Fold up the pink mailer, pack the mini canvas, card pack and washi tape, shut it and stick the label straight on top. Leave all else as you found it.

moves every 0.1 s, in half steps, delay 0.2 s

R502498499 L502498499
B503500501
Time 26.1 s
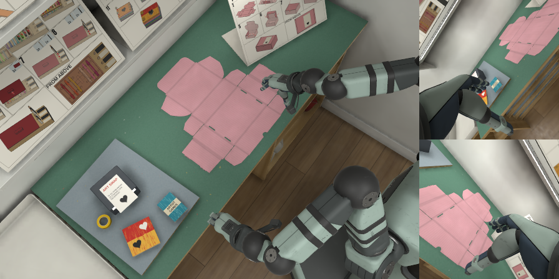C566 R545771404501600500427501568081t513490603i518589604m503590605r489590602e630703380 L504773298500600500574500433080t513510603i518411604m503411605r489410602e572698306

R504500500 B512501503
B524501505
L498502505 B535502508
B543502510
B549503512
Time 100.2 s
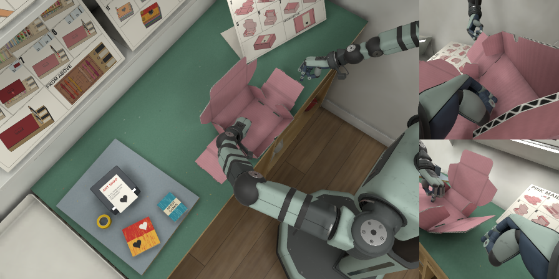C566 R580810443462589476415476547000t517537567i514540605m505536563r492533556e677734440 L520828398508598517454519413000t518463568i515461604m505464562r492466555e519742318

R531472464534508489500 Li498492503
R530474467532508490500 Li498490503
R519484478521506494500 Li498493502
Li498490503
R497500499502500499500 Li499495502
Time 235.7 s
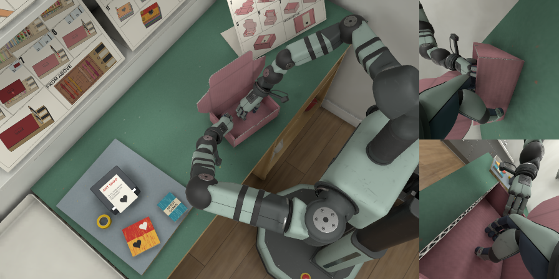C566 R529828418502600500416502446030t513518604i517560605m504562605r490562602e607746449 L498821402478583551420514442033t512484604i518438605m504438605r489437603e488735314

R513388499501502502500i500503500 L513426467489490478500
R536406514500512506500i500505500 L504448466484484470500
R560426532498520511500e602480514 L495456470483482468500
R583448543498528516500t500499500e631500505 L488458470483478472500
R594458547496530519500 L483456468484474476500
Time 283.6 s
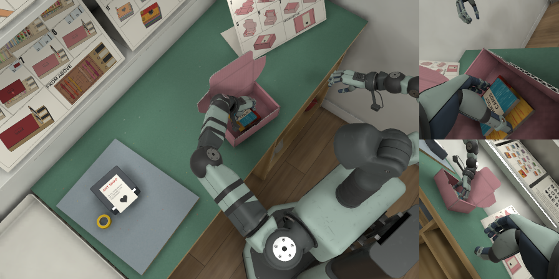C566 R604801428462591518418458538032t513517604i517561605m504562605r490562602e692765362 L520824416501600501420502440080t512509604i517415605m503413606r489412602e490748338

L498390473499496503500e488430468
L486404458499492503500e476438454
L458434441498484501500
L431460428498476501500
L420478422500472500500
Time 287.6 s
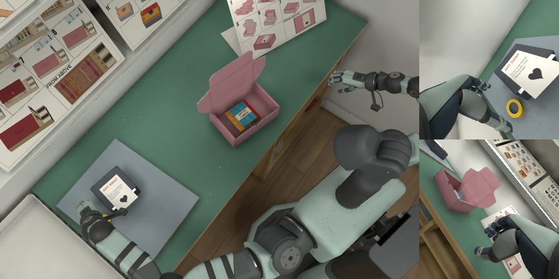C566 R604801428462591518418458538032t513517604i517561605m504562605r490562602e692765362 L399803314500600500570500428077t513507604i517420607m503414606r489415602e469745256

L496582500t500497500i500493498m500499500
L499578498t500489502i500499500m500503500e494530507
L500560500t500500499i501494499m500501500
L502534499i501498499m500502500
Lt500504499i500498499m500501500
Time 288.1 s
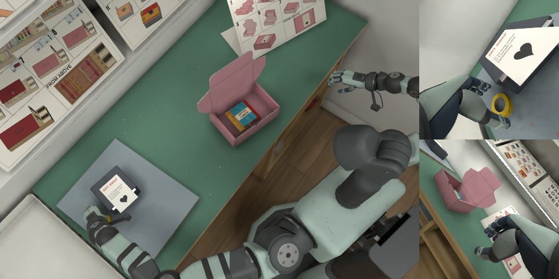C566 R604801428462591518418458538032t513517604i517561605m504562605r490562602e692766362 L398822314499600500570501428067t513499606i517419607m503418606r489419602e467751258

Li500499499
hold
hold
Lt500498500i500496499
Lt501481501i500503501m500505500
L503496501t500501500i500494499m500500499
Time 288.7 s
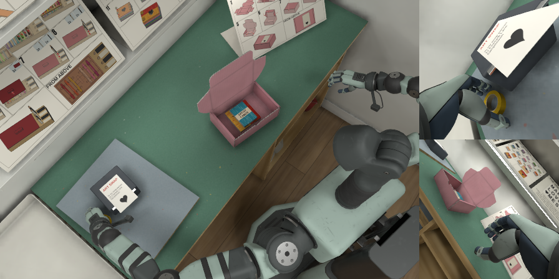C566 R604801428462591518418458538032t513517604i517561605m504562605r490562602e692766362 L398825315499600501570501428069t513501605i517420607m504420606r489419602e467752258

Lt500504499i500497498m500499500
Li500496498
Li500498499
hold
Lt500497500i500500498m500504500r500504500
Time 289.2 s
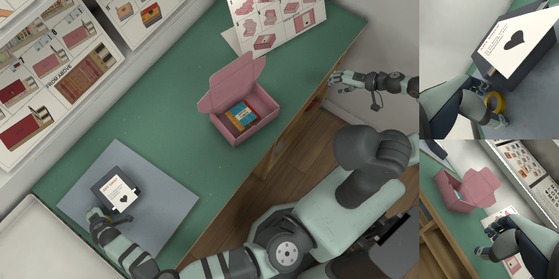C566 R604801428462591518418458538032t513517604i517561605m504562605r490562602e692766362 L398825315499600501570501428068t513501604i517421607m504420605r489419602e467752258

Lt500494500i500498499m500507500r500507500
Lt500491500i500493498m500510500r500510500
Lt500489500m500511500r500511500
Lt500488500m500511500r500511500
Lt500489500m500511500r500511500
Lt500495500m500502500r500505500
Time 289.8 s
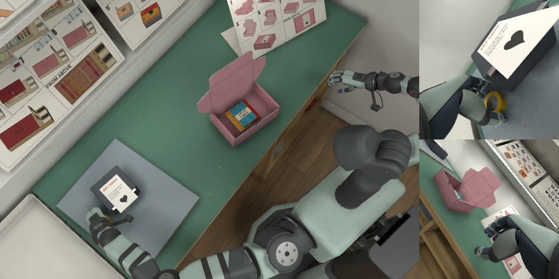C566 R604801428462591518418458538032t513517604i517561605m504562605r490562602e692766362 L398825315499600501570501428055t513491604i517414605m504432606r489431602e467752258

Lt500498500i500504501m500501499r500493500
Lt500493499i500507502m500503499
Lt500491499i500507502m500504499
hold
Lt499492498i500504500m500507498r500501500
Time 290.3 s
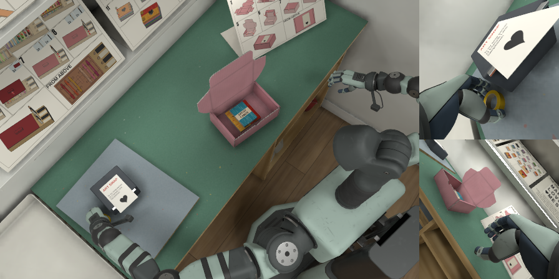C566 R604801428462591518418458538032t513517604i517561605m504562605r490562602e692766362 L398825315499600501570501428048t513486605i517418606m503433606r489431602e467752258

Lt499492499
hold
Lr500501500
Li500501500m501508499r500501500
hold
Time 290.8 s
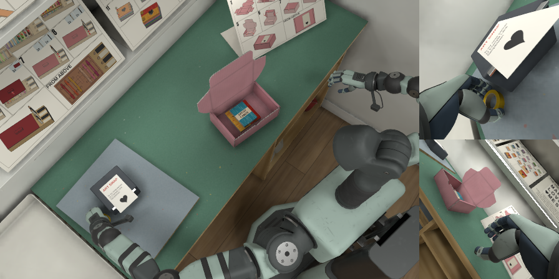C566 R604801428462591518418458538032t513517604i517561605m504562605r490562602e692766362 L398825315499600501570501428044t513485604i517423607m503433605r489431602e467752258

L504484499
L503460497
L509430490t499491499m500509498r500501500
L519406482
L537400484501504502500
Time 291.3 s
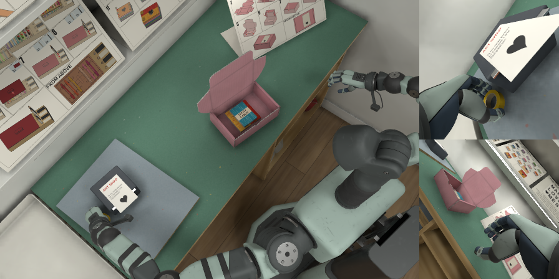C566 R604801428462591518418458538032t513517604i517561605m504562605r490562602e692766362 L398820314499600501570501428044t513485605i517424607m503433606r489432602e468750256

L554408496500508500500
L570434520500516500500
L583468547498522501500
L589492564497526499500
L591500570499528498500
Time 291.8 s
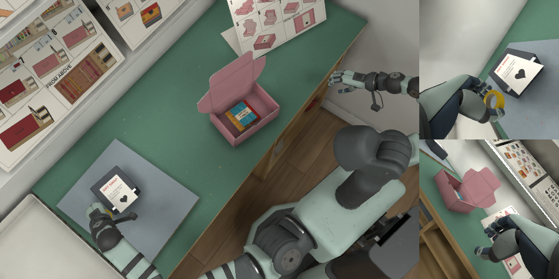C566 R604801428462591518418458538032t513517604i517561605m504562605r490562602e692766362 L410799316498600502564503423044t513485605i517424607m503433606r489432602e472748247

L593500569500528500500
L595502568500528500500
L593500569501528497500e491488521
L591502570501530497500
L591502570500530500500
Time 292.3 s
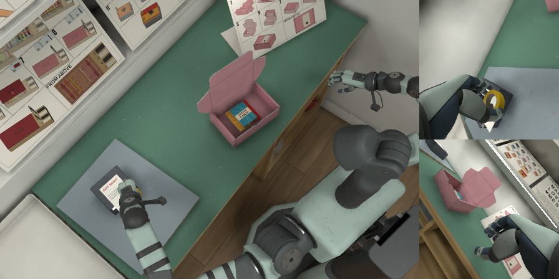C566 R604801428462591518418458538032t513517604i517561605m504562605r490562602e692765362 L434799334499600501543502410044t513485605i517424607m503433606r489432602e471746251

L591502570500528500500t498491498i500501500m501509498
L591500570502528499500
L591502568501528497500
L591500568501528497500
L591500568500528500500
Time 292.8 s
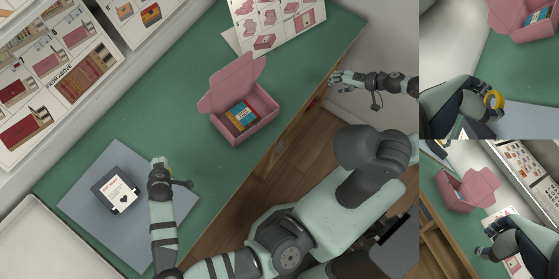C566 R604801428462591518418458538032t513517604i517561605m504562605r490562602e692765362 L458799353499600502518502402043t512485604i517425607m504433606r489432602e468738263

L591500570500528500500e495478575
L591502568502528499500
L589502568502526499500
L588502571502524499500
L587504574500522500500
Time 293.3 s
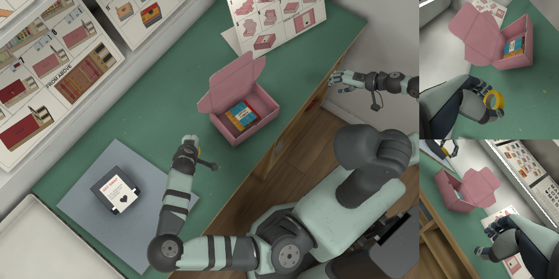C566 R604801428462591518418458538032t513517604i517561605m504562605r490562602e692765362 L481800372500600501493501400043t512485604i517425607m504433606r489432602e468732284

L583504575500520500500e521494597
L581504576502518499500
L581504576501518497500
L581504576502516499500
L581504576502516499500
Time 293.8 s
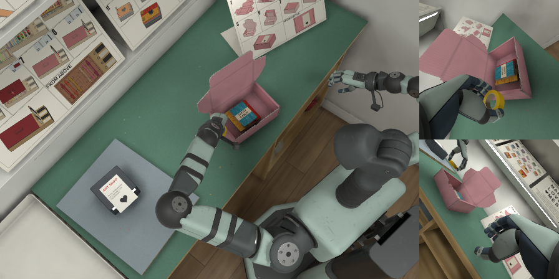C566 R604801428462591518418458538032t513517604i517561605m504562605r490562602e692765362 L503801392500600501474501403043t512485604i517425607m504433606r489432602e474729309

L574518574500516500500
L555540569500514500500e544536580
L532562554502510499500t500491499e529554564
L505570535e513556540
L491564516
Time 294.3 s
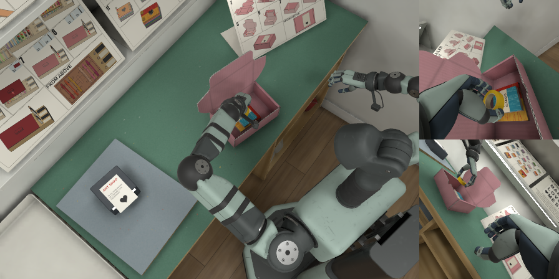C566 R604801428462591518418458539032t513517604i517561605m504562605r490562602e692765362 L521808412500600501461501408043t512485604i517425607m504433606r489432602e486736331

L493552505
L497532499
hold
hold
hold
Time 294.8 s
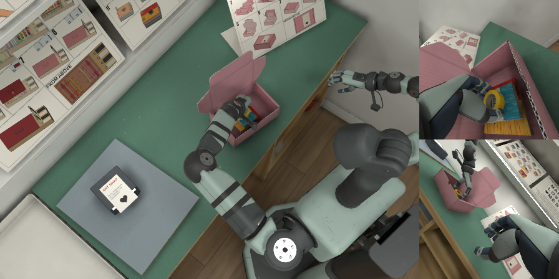C566 R604801428462591518418458538032t513517604i517561605m504562605r490562602e692765362 L520821416501600502460502408043t512485604i517425607m504433606r489432602e486743334

hold
Lt500495499m500505499
Lt499500500m500501500
Lt500501500i500499500m500499500r500499500
hold
Lt500501500i500498500m500499500r500498500
L499498498t500501500i500498500m500499500r500498500
Lt500505500i500495500m500495500r500494500
Lt500511500i500490498m500490499r500491500
Lt500511500i500491498
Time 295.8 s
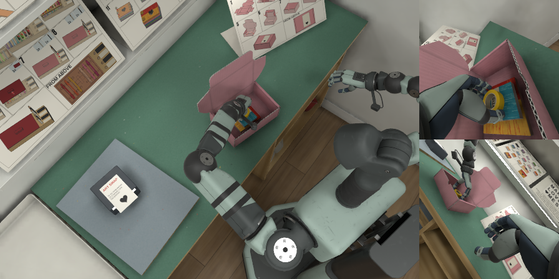C566 R604801428462591518418458538032t513517604i517561605m504562605r490562602e692765362 L520821416500600502460502408050t512488604i517421607m504430606r489429603e486743334

hold
Lm500499500
Li500499500
Li500501500
Li500502500
Li500502500
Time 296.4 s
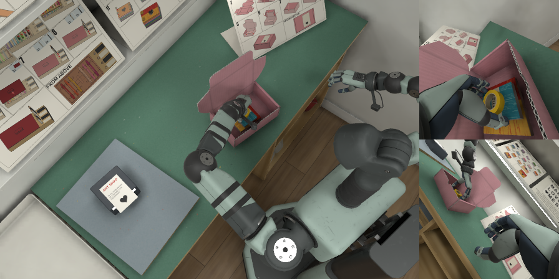C566 R604801428462591518418458538032t513517604i517561605m504562605r490562602e692765362 L520821416500600502460502408069t512499605i517413605m503422605r489422603e486743334

Li500502500
Li500502500
Li500502500
Li500502500
Li500503500
hold
Li501503500
hold
L499498496
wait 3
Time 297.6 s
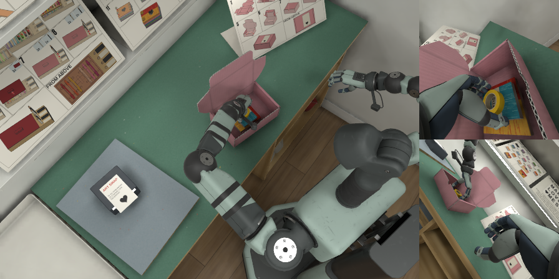C566 R604801428462591518418458538032t513517604i517561605m504562605r490562602e692765362 L520821416500600502460502408065t512499605i518422605m503422605r489422603e486743334

L503456492
L503414486498498501500
L496402467500496500500
L483418446500494500500e474452446
L458444431504488499500
L438464423506484498500
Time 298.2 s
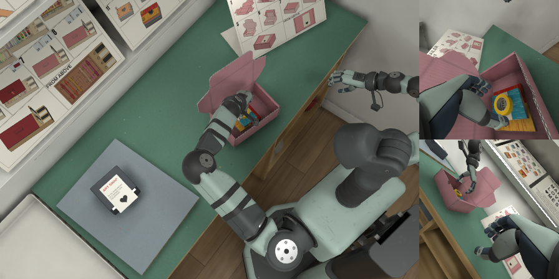C566 R604801428462591518418458538032t513517604i517561605m504562605r490562602e692765362 L519806411500600502462502407065t512499605i518422605m503422605r489422602e484732326

L434476418507480497500
L441478416510476498500
L464484419510472498500
L486490426511468500500
L505496436511464500500e488498453
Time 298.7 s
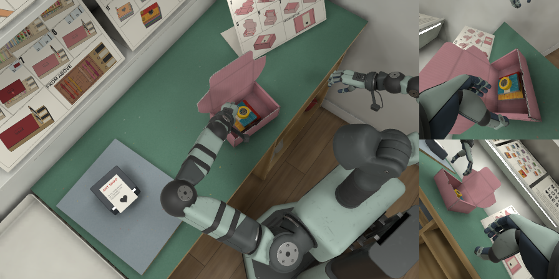C566 R604801428462591518418458538032t513517604i517561605m504562605r490562602e692765362 L505797392501600509479509403065t512499605i518422605m503422605r489422602e472728301

L515498440511464500500
L521500443510464498500
L520500447510468498500
L513498467506480500500
hold
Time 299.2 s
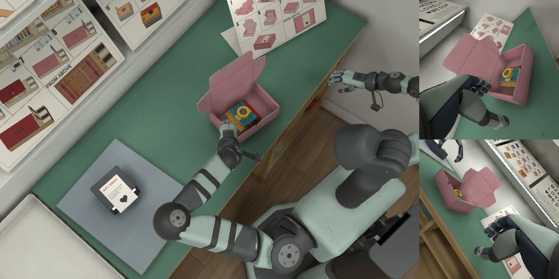C566 R604801428462591518418458538032t513517604i517561605m504562605r490562602e692765362 L508796376498598519511519402065t512499605i518422605m503422605r489422602e472725294

L499500498
hold
hold
hold
B500496498
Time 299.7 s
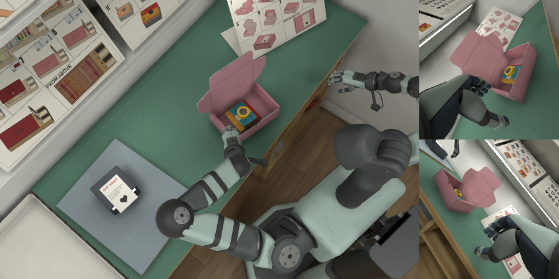C566 R604801428462591518418458538032t513517604i517561605m504562605r490562602e692765362 L509796374497598520516520403065t512499605i518422605m503422605r489422602e473723295

B499485492
B498471485
B497464482
B498467484
B499479490
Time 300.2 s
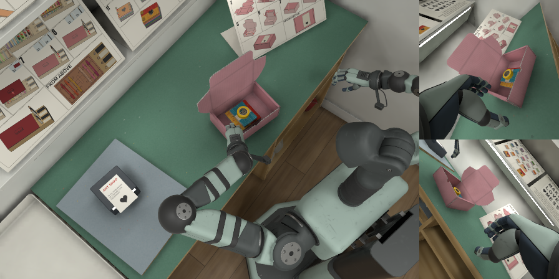C566 R613801431463591519419458541032t513517604i517561605m504562605r490562602e702765364 L516796380498598521514521403065t512499605i518422605m503422605r489422602e481723305

hold
hold
hold
hold
hold
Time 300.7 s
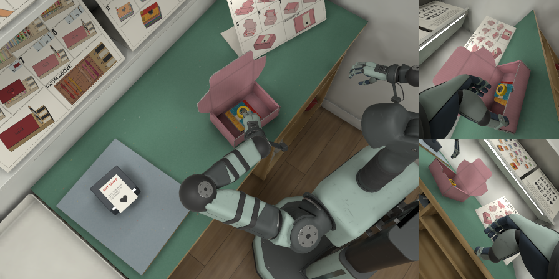C566 R622801435463591520420458542032t513517604i517561605m504562605r490562602e707765366 L524796386498598521511521403065t512499605i518422605m503422605r489422602e484724309

hold
hold
hold
hold
hold
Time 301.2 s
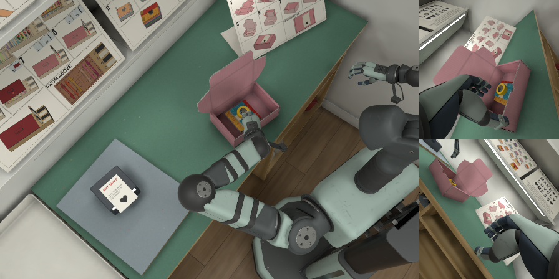C566 R623801436463591520420458543032t513517604i517561605m504562605r490562602e707765365 L525796386498598520511520403065t512499605i518422605m503422605r489422602e485723310

hold
Lt500502500i500498500m500499500r500499500
Lt500505500i500495500m500496500r500497500
Lt500509499i500493500m500492500r500493500
Lt501509499i499493500m500490500r500491500
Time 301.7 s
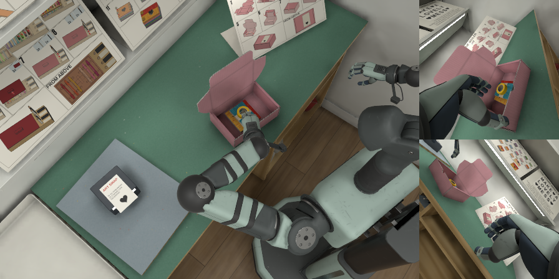C566 R623801436463591520420458543032t513517604i517561605m504562605r490562602e707765365 L525796386498598520511520403067t512500605i518420605m503421605r489421603e485723310

Li500494499r500492500
Li500497499m500496500r500495499
Lt500501500
hold
R495496498496500501500t500498500i500502500m500502500r499502500 Lt500498501i500505501m500502500r500502500
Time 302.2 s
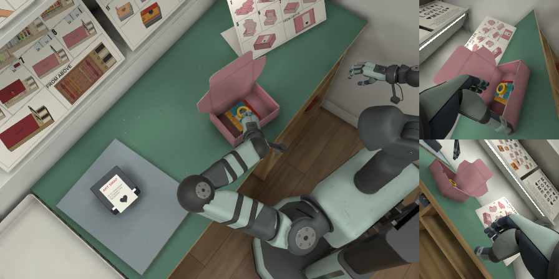C566 R623801436463591520420458543032t513517604i517561605m504562605r490562602e707765365 L525796386498598520511520403080t513510603i518411604m503411605r489411602e485723310

R477490502484502502500t500494500i500506500m500506500r499506500 L500498496500496500500t500495501i500508501m500506500r500506500
R460486507471504503500t500492500i500508500m500508500r500508500 L500498496502494499500t500492501i500510501m500509500r500509500
R452484510463504504500r500506500 L499500498503492501500t500490501i500510500m500510500r500510500
R452482510461504504500 L499502496501492502500t500489500i500510500m500510500r500511500
R452482508462504506500 L502500493500492500500t500489500i500511500m500511500r500511500
